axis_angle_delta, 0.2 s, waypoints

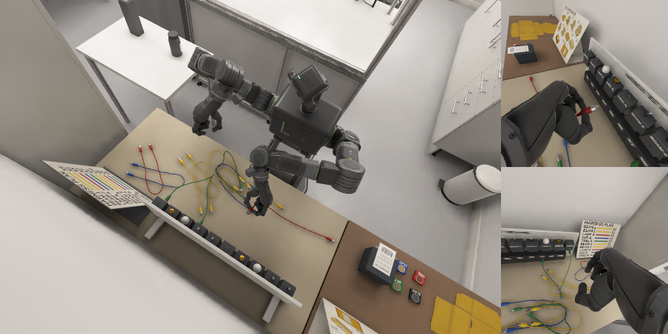R 450 -248 383, 16 23 -96, 82 -57 0, 12, tips 17 28 106, 17 66 108, 6 43 74, -10 40 66, -21 39 60. L 570 16 225, 62 -20 -76, -17 -98 12, 2, tips 18 -34 107, 18 -56 108, 7 -45 63, -10 -43 56, -22 -42 51. Base. Camera 820 72 1105, -42 -16 -89, -51 85 9

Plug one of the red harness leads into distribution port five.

right position: 0.0 0.0 0.0; rotation: -0.73 -0.61 0.31 0.1; gripper: 1.2; thumb: -0.1 0.0 0.0; index: 0.0 0.0 0.0; middle: 0.0 0.0 0.0; ring: 0.0 0.0 0.0; little: 0.0 0.0 0.0
left position: 1.2 -0.6 -5.9; rotation: -0.05 0.67 0.74 5.4; gripper: 0.0; thumb: 0.0 -0.8 -0.3; index: 0.2 1.0 -0.7; middle: 0.0 0.0 0.1; ring: 0.0 0.0 0.0; little: 0.0 0.0 0.0
base: 0.0 0.0 0.0
